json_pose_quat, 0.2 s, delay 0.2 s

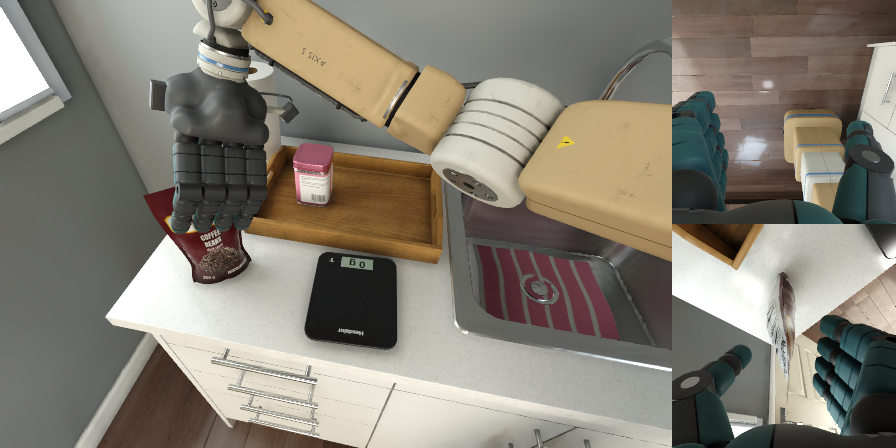R 639 -516 183, 26 28 -93, -65 76 5, 84, tips 0 -56 180, 43 54 183, 14 54 183, -14 54 183, -43 54 183. L 653 242 119, 0 0 -100, 0 -100 0, 156, tips 0 97 180, 43 -93 183, 14 -93 183, -14 -93 183, -43 -93 183. Camera 382 -181 510, 11 -69 -71, -98 -18 3
{"right": {"position": [0.639, -0.516, 0.183], "rotation": [0.171, -0.338, 0.921, 0.088], "gripper": 0.084, "thumb": [0.000, -0.056, 0.180], "index": [0.043, 0.054, 0.183], "middle": [0.014, 0.054, 0.183], "ring": [-0.014, 0.054, 0.183], "little": [-0.043, 0.054, 0.183]}, "left": {"position": [0.653, 0.242, 0.119], "rotation": [0.001, -1.000, 0.000, 0.002], "gripper": 0.156, "thumb": [0.000, 0.097, 0.180], "index": [0.043, -0.093, 0.183], "middle": [0.014, -0.093, 0.183], "ring": [-0.014, -0.093, 0.183], "little": [-0.043, -0.093, 0.183]}}

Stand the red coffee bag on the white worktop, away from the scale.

{"right": {"position": [0.620, -0.531, 0.263], "rotation": [0.217, -0.332, 0.912, 0.106], "gripper": 0.142, "thumb": [0.000, -0.089, 0.181], "index": [0.043, 0.084, 0.184], "middle": [0.014, 0.084, 0.184], "ring": [-0.014, 0.084, 0.184], "little": [-0.043, 0.084, 0.184]}, "left": {"position": [0.653, 0.241, 0.120]}}
